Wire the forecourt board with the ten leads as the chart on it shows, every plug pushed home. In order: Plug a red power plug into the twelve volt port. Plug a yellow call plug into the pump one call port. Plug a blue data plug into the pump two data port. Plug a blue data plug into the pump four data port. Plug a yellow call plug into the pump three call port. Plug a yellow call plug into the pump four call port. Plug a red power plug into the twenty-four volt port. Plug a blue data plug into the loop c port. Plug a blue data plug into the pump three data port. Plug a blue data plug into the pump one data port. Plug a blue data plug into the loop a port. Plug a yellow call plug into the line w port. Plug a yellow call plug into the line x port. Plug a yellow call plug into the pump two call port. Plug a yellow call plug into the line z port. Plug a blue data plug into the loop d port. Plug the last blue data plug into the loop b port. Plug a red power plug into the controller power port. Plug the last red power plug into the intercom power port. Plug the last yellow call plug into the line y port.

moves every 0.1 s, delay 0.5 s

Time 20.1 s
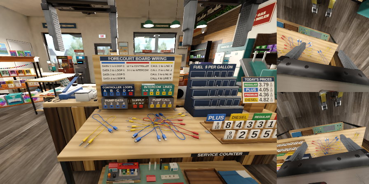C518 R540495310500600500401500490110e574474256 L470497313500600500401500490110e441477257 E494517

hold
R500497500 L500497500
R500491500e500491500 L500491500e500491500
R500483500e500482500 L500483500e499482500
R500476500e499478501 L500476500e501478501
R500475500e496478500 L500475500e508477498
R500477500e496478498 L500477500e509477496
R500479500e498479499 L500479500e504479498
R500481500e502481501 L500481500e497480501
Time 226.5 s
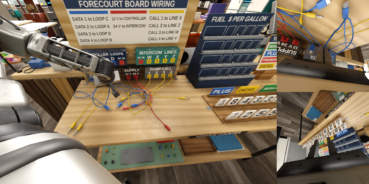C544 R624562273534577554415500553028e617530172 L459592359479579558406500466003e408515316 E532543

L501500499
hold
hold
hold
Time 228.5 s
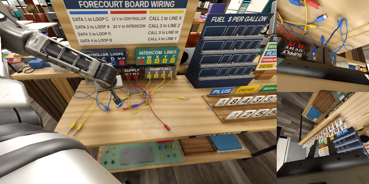C544 R624562273534577554415500553028e616531172 L463591351482579559404500471003e410513317 E532543

L499501501500501500500
L498503504500502500500
L497506506500503500500
L497509508500504500500
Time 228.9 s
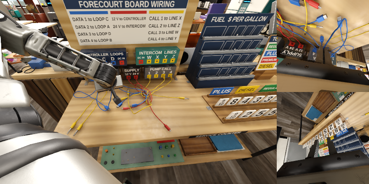C544 R624562273534577554415500553028e616531172 L463591351482579559404500471003e410513317 E532543

L497511508500504500500
L497513504500504500500
L498515499500504500500
L500516494
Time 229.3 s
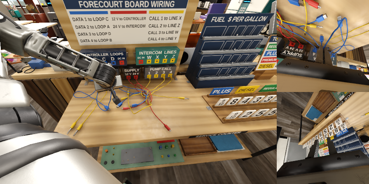C544 R624562273534577554415500553028e616531173 L463592352483579559404500472003e409514317 E532543

L501516490500502500500
L501516487
L501517486
L502516487500501500500
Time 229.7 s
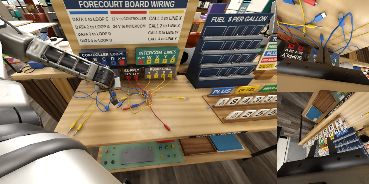C544 R624562273534577554415500553028e616531172 L461596355486579560402500478003e407516316 E532543

L503515486e513502510
L503514486e517497512
L502512486e517499511
L502509488e511502508
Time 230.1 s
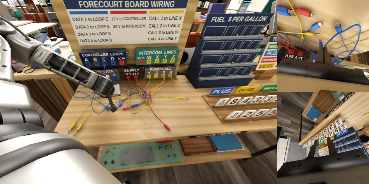C544 R624562273534577554415500553028e616531172 L462604351488579560402500481003e409518318 E532543

L501506491e506502505
L501503495500501500500e505499503
L501502498500501500520e504498502
Le504497502
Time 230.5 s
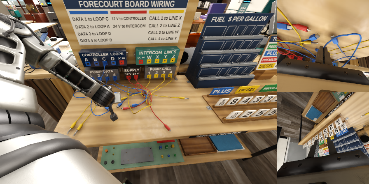C544 R624562273534577554415500553028e617530173 L463610345489579561402500482003e416519323 E532543

hold
hold
hold
L500499500
